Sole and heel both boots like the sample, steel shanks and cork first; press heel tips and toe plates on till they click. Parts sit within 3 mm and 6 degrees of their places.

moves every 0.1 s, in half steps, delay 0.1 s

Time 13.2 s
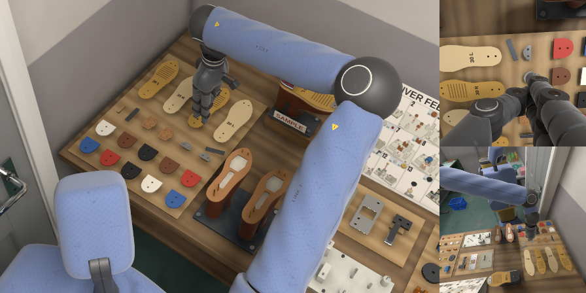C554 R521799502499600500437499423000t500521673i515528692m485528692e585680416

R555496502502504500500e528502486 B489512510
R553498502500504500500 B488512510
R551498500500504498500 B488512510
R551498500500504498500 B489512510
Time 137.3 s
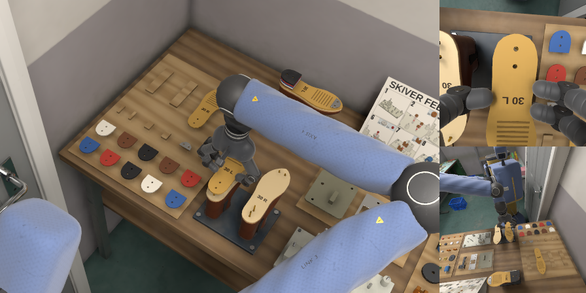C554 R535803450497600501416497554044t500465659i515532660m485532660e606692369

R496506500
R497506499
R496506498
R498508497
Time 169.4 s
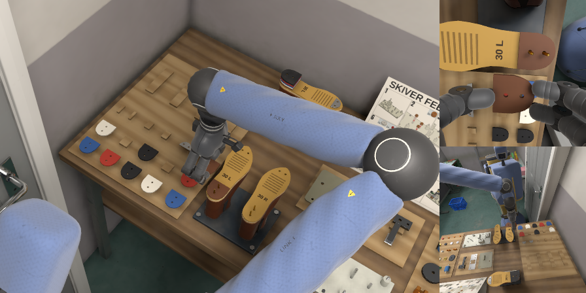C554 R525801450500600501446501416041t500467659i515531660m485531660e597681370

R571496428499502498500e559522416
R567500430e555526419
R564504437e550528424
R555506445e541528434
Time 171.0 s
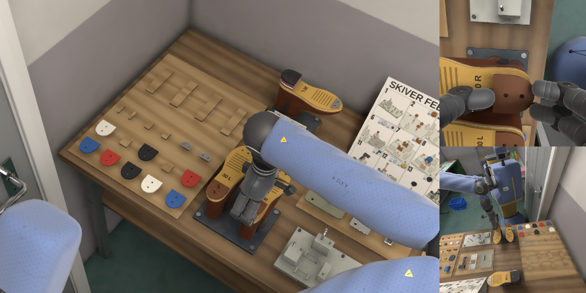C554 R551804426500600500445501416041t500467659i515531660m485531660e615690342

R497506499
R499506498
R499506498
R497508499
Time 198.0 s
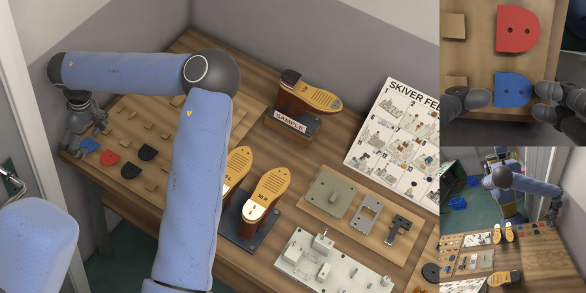C554 R435839494501600500447500415048t500464658i515535660m485534660e517703439

R499506498
hold
hold
R497498499
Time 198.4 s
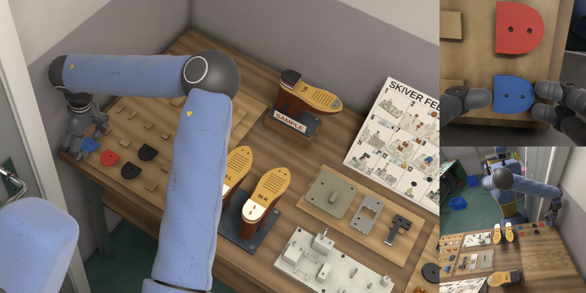C554 R435841494501600500447500415048t500464658i515535660m485534660e517705440

hold
Rt500504500i500496499m500496500
Ri500495499m500495500
Rt500504500i500495500m500495500
Rt500506500i500495500m500495500
Rt500503500i500499500m500499500
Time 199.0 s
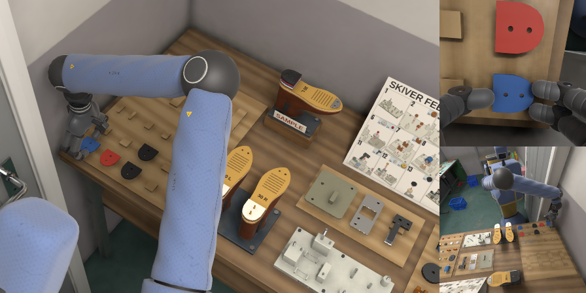C554 R435841494501600500447500415042t500467659i515531660m485531660e517705440

Rt500506498i500497498m500497498
Rt500508496i500494497m500494497
Rt500509496i500493497m500493497
R499498498
R499492498
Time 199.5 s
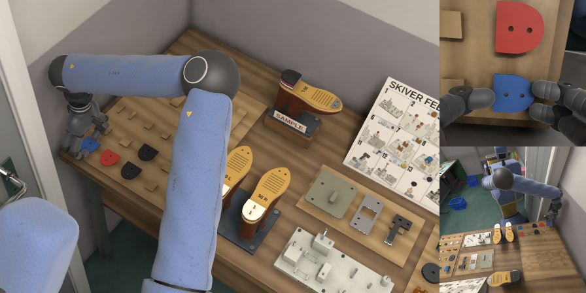C554 R435841494501600500447501415041t500468659i515532660m485531660e517705440

R499482498
R501464497e499480491
R504448495e504468483
R514436489e517464478
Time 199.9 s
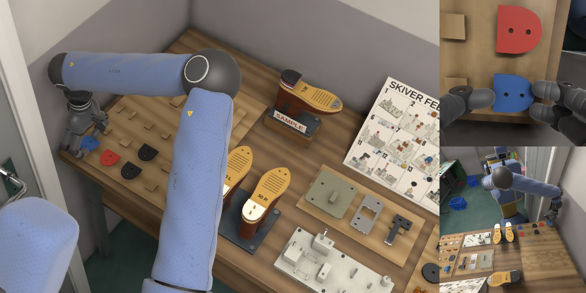C554 R435836494501600500447501415041t500468659i515532660m485531660e518700437

R526432481e530462472
R542434474e544460468
R554442466e555460463
R566452459e567466460
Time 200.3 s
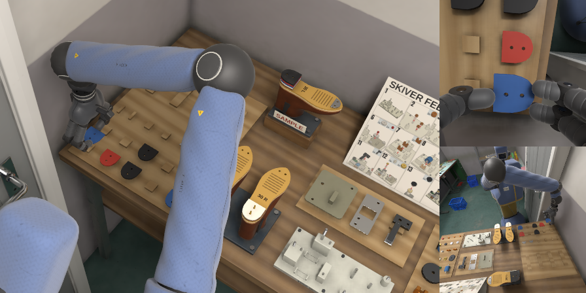C554 R443822489501600501447501415041t500468659i515532660m485531660e528690430

R576462452e577472457
R584470450e583476455
R584474450e581480452
R583476448e580482450
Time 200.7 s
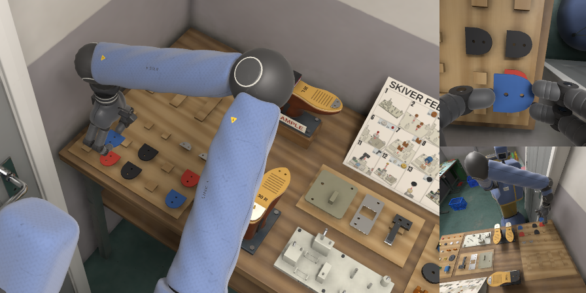C554 R458815481500600501447501415041t500468659i515532660m485531660e542685422

R585474447e579484446
R584474450e577484443
R586476449e575486439
R586476449e575488435
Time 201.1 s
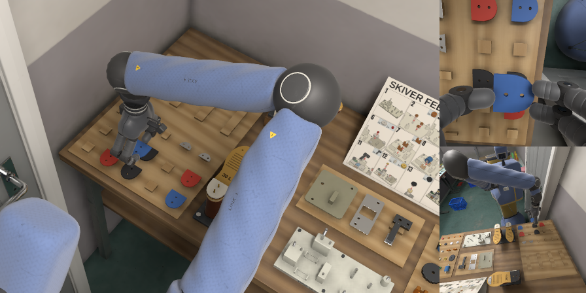C554 R478810470500600501447501415041t500468659i515532660m485531660e560681409

R585474447e574490430
R583476448e572494430
R584476450e569496426
R583480448e568500424
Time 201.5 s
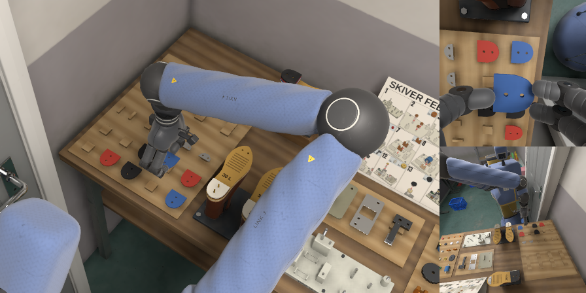C554 R497805458500600501447501415041t500468659i515532660m485531660e577678393

R583482448e566504424
R581488452e563508428
R572494457500500500500e556512435
R559500463e546514445
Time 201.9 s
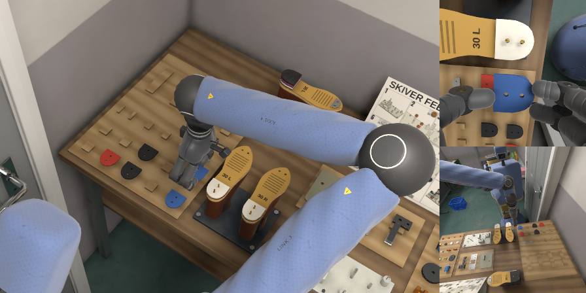C554 R516802448500600501447501415041t500468659i515532660m485531660e592679376

R545504470e534514460
R531504481
R517500489
R506498494
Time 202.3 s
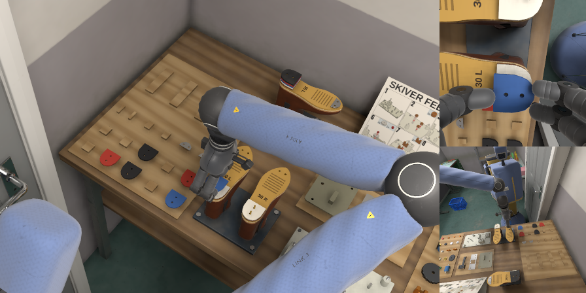C554 R528803441499600501447501415041t500468659i515532660m485531660e600681365

hold
hold
R497498499499502498500
R496502498
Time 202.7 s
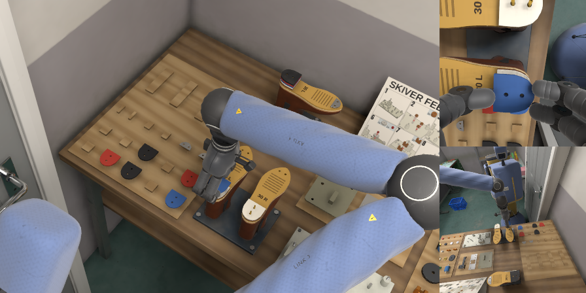C554 R528803441500600501447501415041t500468659i515532660m485531660e600681365

R494506499500502500500
R496506500
R497506499
R498506497
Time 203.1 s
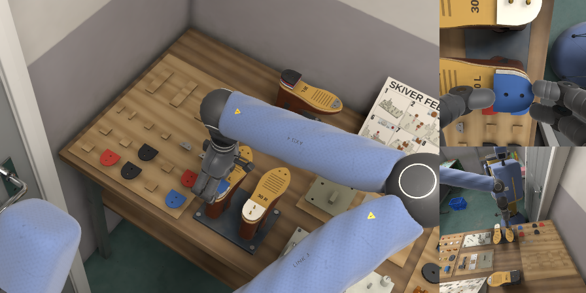C554 R528804441500600500446500416041t500468659i515532660m485531660e600682366

R498508497
R497508499
R497508499
R497506499
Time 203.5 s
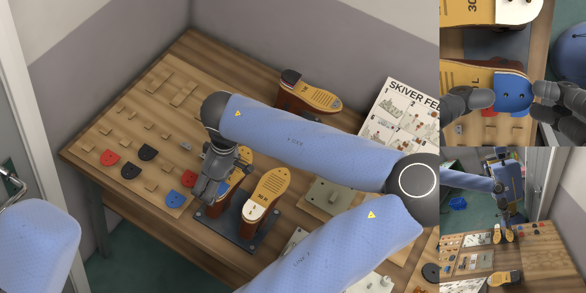C554 R528806441500600500446500416041t500468659i515532660m485531660e601683367

R497506499
hold
hold
Rt500507497i500495498m500495498
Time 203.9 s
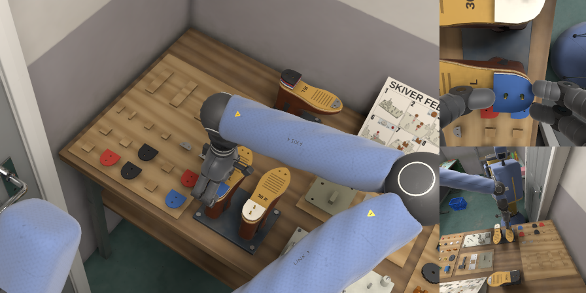C554 R528808441500600500446500416042t500468659i515532660m485531660e601684368

Rt500502499i500498500m500498500
Rt500499500i500501500m500501500
Rt500498500i500502500m500502500
Rt500496500i500504501m500504500
Ri500502500m500503500
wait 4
R497496499
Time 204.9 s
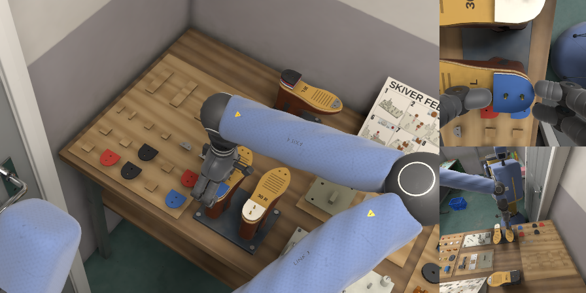C554 R528808441500600500446500416048t500464659i515534660m485535660e601684368

R496490500
R493482500
R485476502
R477476505502500499500
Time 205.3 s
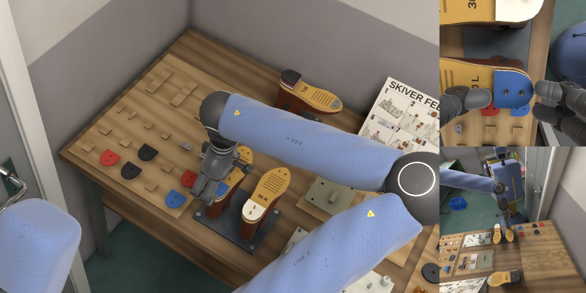C554 R527806441500600501446501416048t500464659i515534660m485535660e601683368

R466486509e477486516
R457500515
R448520518502500499500
R442540520503500498500
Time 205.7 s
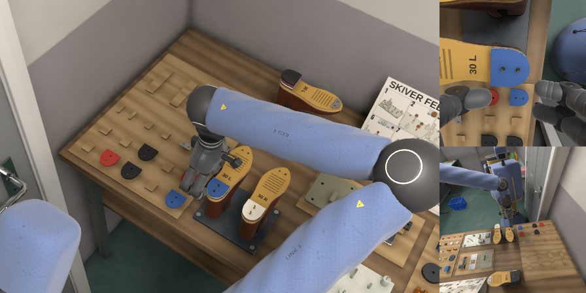C554 R520804444501600501446502416048t500464659i515534660m485535660e595680372

R438560522503498498500e465520576
R440572521e464528579
R445574518504500500500e469534576
R455572514504500500500e474538568
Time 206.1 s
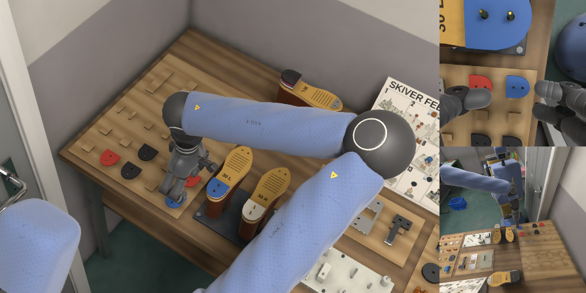C554 R507819449503600503446504416048t500464659i515534660m485535660e586683388

R464560511
R474548507
R483530503503500501500
R491518501
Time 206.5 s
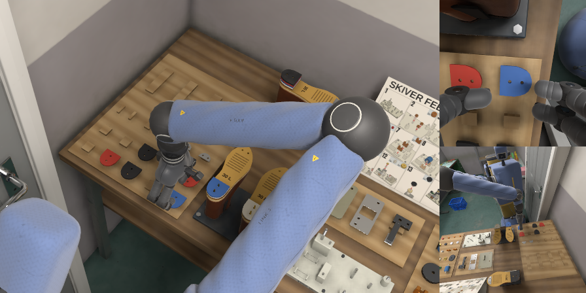C554 R500832451503600504446505416048t500464659i515534660m485535660e580691402

hold
R497500499
hold
hold
R499502498
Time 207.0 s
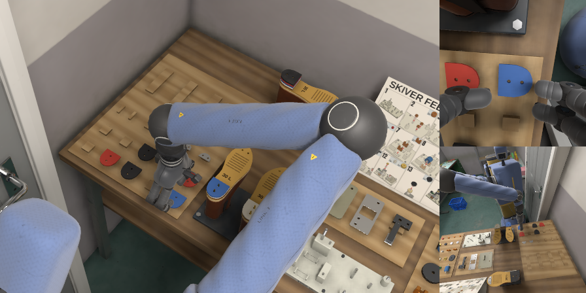C554 R499833451503600505446505416048t500464659i515534660m485535660e580692403

R501510497
R502520496499498498500
R503526493
R501528494499500498500e500518514
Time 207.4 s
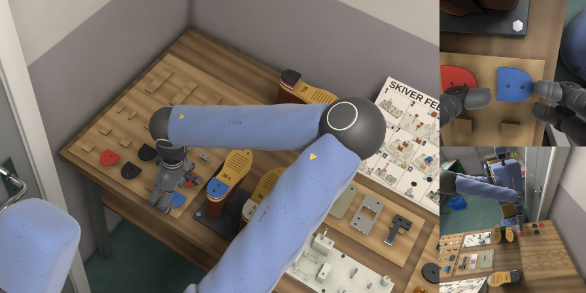C554 R500837451503600504447505415048t500464659i515534660m485535660e580694404

R502524496e498514513
R501514497
R498506497
hold
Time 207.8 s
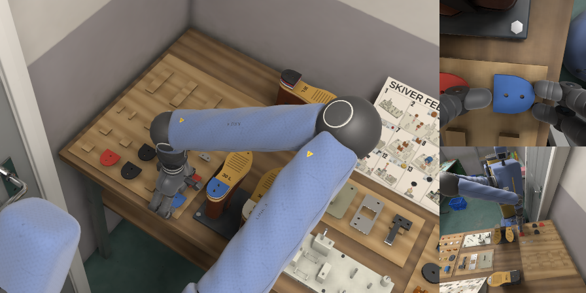C554 R501841450504600504447505415048t500464659i515534660m485535660e580696407

R497498499
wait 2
Rt500504500i500496500m500496500
Rt500505500i500495500m500495500
Ri500495500
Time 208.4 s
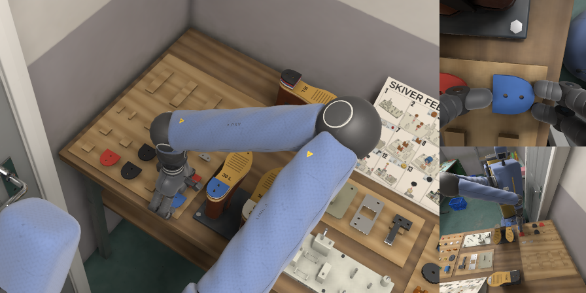C554 R501842450504600504447505415045t500466659i515532660m485533660e580697407

Rt500506500i500495500m500495500
Rt500503499i500499499m500498499
Rt500506497i500497498m500496498
Rt500509496i500494497m500494497
Rt500509496
R497496499t500509496i500493498m500493498
R499490498
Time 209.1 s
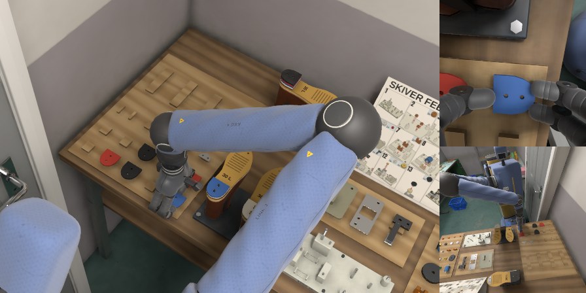C554 R501842450504600504447505415040t500468659i515530660m485531660e580696407

R499480498
R501462497
R506444494
R512426493e514460451
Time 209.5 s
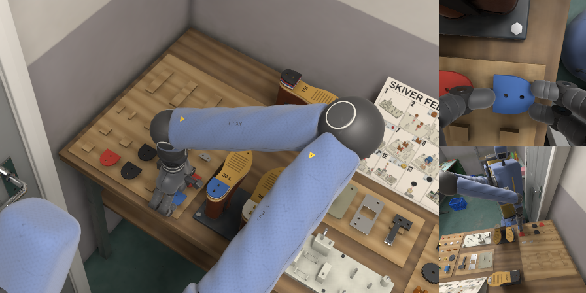C554 R501837450503600504447505415040t500468659i515530660m485530660e580694405

R516412488e518452437
R525402484e525452426
R535402481498500501500e530458420
R546408476e537466416
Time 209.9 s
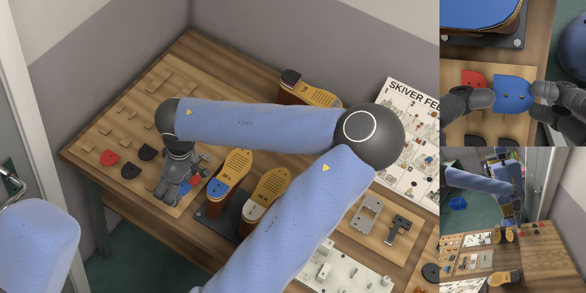C554 R505819448503600505447506415040t500468660i515530660m485530660e584684391

R555420471e542476413
R568438465e548490414
R576456460e554502412
R585476454497502499500e558516412
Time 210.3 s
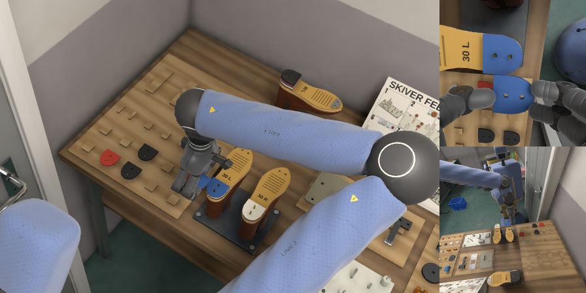C554 R520801441502600504447505415040t500468660i515530660m485530660e597678366

R591490453e559528414
R589502454e559534421
R581510457e553536430
R565514464e543536445
